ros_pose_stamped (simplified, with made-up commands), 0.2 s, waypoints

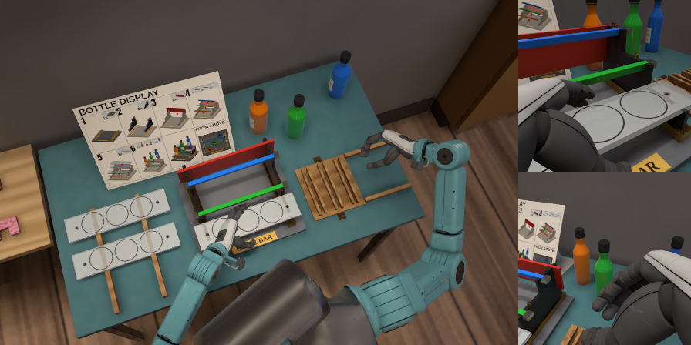R 424 -429 270, 1 64 -77, 100 -1 0, 21, tips 15 29 125, 21 64 125, 5 64 125. L 397 -80 74, -9 -65 -76, -98 21 -6, 94, tips 16 -22 125, 24 -129 111, 4 -132 118. Base. Camera 32 51 1493, 35 -15 -93, -37 -93 1
right_pose: {position: {x: 0.4242, y: -0.4287, z: 0.2698}, orientation: {x: -0.669, y: -0.660, z: -0.244, w: 0.240}}
right_gripper: {position: 0.0206}
right_thumb: {thumb_x: 0.0151, thumb_y: 0.0287, thumb_z: 0.1247}
right_index: {index_x: 0.0211, index_y: 0.0642, index_z: 0.1254}
right_middle: {middle_x: 0.0046, middle_y: 0.0644, middle_z: 0.1254}
left_pose: {position: {x: 0.3974, y: -0.0804, z: 0.0742}, orientation: {x: 0.582, y: -0.734, z: 0.241, w: 0.254}}
left_gripper: {position: 0.0936}
left_thumb: {thumb_x: 0.0159, thumb_y: -0.0219, thumb_z: 0.1248}
left_index: {index_x: 0.0239, index_y: -0.1289, index_z: 0.1111}
left_middle: {middle_x: 0.0039, middle_y: -0.1320, middle_z: 0.1183}
base: {forward: 0.0000, left: 0.0000, turn_left: 0.000}

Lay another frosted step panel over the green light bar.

right_pose: {position: {x: 0.4240, y: -0.4287, z: 0.2699}, orientation: {x: -0.669, y: -0.660, z: -0.244, w: 0.240}}
right_gripper: {position: 0.0201}
right_thumb: {thumb_x: 0.0153, thumb_y: 0.0287, thumb_z: 0.1248}
right_index: {index_x: 0.0216, index_y: 0.0643, index_z: 0.1248}
right_middle: {middle_x: 0.0047, middle_y: 0.0636, middle_z: 0.1246}
left_pose: {position: {x: 0.3846, y: -0.0775, z: 0.0952}, orientation: {x: 0.583, y: -0.734, z: 0.240, w: 0.253}}
left_gripper: {position: 0.0950}
left_thumb: {thumb_x: 0.0159, thumb_y: -0.0200, thumb_z: 0.1248}
left_middle: {middle_x: 0.0039, middle_y: -0.1318, middle_z: 0.1176}
